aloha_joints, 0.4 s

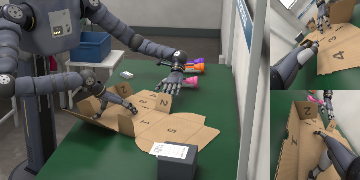R joints 44 39 -69 107 53 -52 0, 461 -52 755, 3 1 -100, 47 88 2, 96, tips 12 -37 105, 54 127 105, -3 146 108, -17 133 110, -37 122 87. L joints 31 39 -30 75 94 -65 -72, 564 225 762, 13 -24 -96, -28 92 -27, 45, tips 69 -89 70, 27 -146 94, 4 -153 103, -17 -145 97, -39 -125 83. Torso joints 648. Base. Camera 1456 -1183 1478, -57 73 -37, 79 61 -1
[0.547, 0.685, -0.530, 1.316, 1.648, -1.134, -1.265, 0.47, 0.069, -0.089, 0.070, 0.027, -0.146, 0.094, 0.004, -0.153, 0.103, -0.017, -0.145, 0.097, -0.039, -0.125, 0.083, 0.765, 0.681, -1.208, 1.874, 0.924, -0.901, 0.002, 1.00, 0.012, -0.037, 0.105, 0.054, 0.127, 0.105, -0.003, 0.146, 0.108, -0.017, 0.133, 0.110, -0.037, 0.122, 0.087, 0.648, 0.000, 0.000, 0.000]

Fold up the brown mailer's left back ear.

[0.555, 0.680, -0.531, 1.312, 1.650, -1.139, -1.263, 0.48, 0.066, -0.089, 0.068, 0.028, -0.150, 0.088, 0.004, -0.153, 0.101, -0.017, -0.144, 0.097, -0.039, -0.126, 0.082, 0.749, 0.674, -1.223, 1.835, 0.950, -0.874, -0.032, 1.00, 0.015, -0.037, 0.107, 0.055, 0.126, 0.105, 0.005, 0.147, 0.108, -0.016, 0.131, 0.109, -0.037, 0.122, 0.087, 0.647, 0.000, 0.000, 0.000]
